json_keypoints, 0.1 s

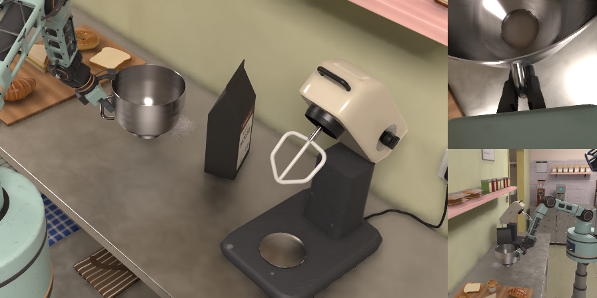R 692 -57 128, 37 -43 -83, -76 -65 0, 11. Camera -878 -709 1360, 76 15 -63, 25 -97 7
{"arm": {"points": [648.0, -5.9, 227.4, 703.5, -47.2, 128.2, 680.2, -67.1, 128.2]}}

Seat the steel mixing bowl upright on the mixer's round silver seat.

{"arm": {"points": [636.3, -5.4, 241.3, 688.6, -52.3, 143.5, 673.1, -65.2, 143.5]}}
